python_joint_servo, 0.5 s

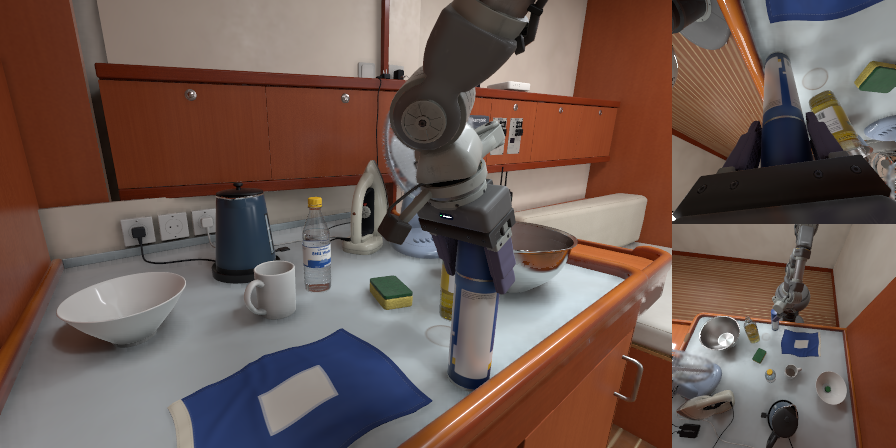R joints -62 15 -18 125 -33 46 114, 363 195 167, 33 -33 -88, 70 71 0, 60. Torso joints 121. Camera -50 299 331, 95 19 -25, 19 -98 -2
arm.servo_j([-1.088, 0.261, -0.318, 2.184, -0.584, 0.796, 1.994])
arm.gripper.move(0.060)
torso.move(0.121)

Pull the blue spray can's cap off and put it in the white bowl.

arm.servo_j([-1.030, 0.385, -0.272, 2.012, -0.442, 1.082, 1.752])
arm.gripper.move(0.050)
